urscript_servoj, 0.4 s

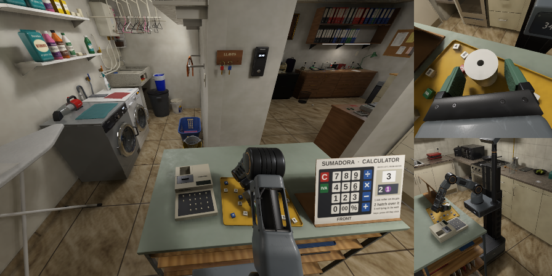R joints 7 50 99 -34 90 -19, 376 -145 45, -78 -47 -42, -51 86 0, 78. Torso joints 497. Base. Camera 28 159 702, 82 -7 -57, -9 -100 0
servoj([0.1228, 0.8743, 1.7301, -0.5922, 1.5777, -0.3238])
rq_move(42)
set_torso([0.497])
set_base([0.000, 0.000, 0.0000])

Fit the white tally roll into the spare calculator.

servoj([0.1226, 0.8742, 1.7304, -0.5921, 1.5761, -0.3231])
rq_move(151)
set_base([0.000, 0.000, 0.0001])
